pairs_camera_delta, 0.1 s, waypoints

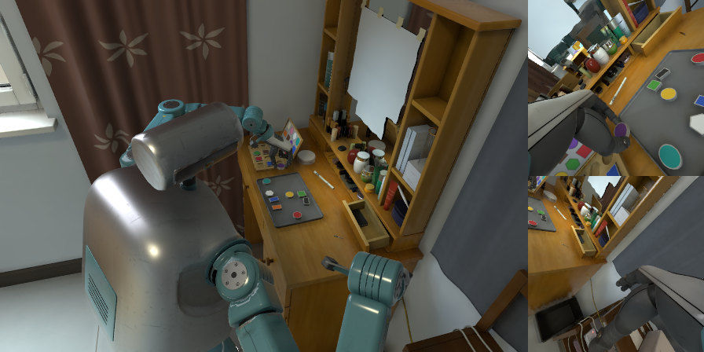R 239 254 716, 0 77 64, 76 -41 50, 96, tips 15 -12 123, 21 106 124, 4 106 125. L 66 -43 1334, 0 78 63, -100 4 -5, 14, tips 15 -27 124, 16 -66 125, 7 -45 63. Base. Camera 877, 0 -77 -64

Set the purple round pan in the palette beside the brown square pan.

R: position x=+0 y=+0 z=+0 rotation rx=-0.1 ry=+0.0 rz=+0.0 | L: position x=-30 y=-37 z=+58 rotation rx=+0.3 ry=+10.5 rz=+9.0 grip=-14 thumb thumb_x=+1 thumb_y=-9 thumb_z=-2 index index_x=+0 index_y=+9 index_z=-1 middle middle_x=+0 middle_y=+0 middle_z=+0 | base forward=+0 left=+0 turn_left=+0.0
